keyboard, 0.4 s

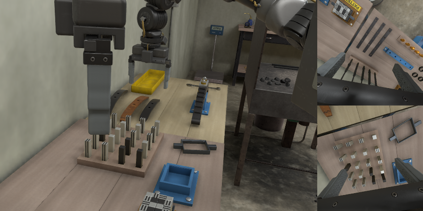R -11 300 974, 0 100 0, 97 -1 -26, 110. L -59 130 334, 0 100 0, 16 0 -99, 110. Base. Camera 537, 3 36 93, 100 -8 0

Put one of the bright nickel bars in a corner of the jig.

R> d1 f3 w2 q1
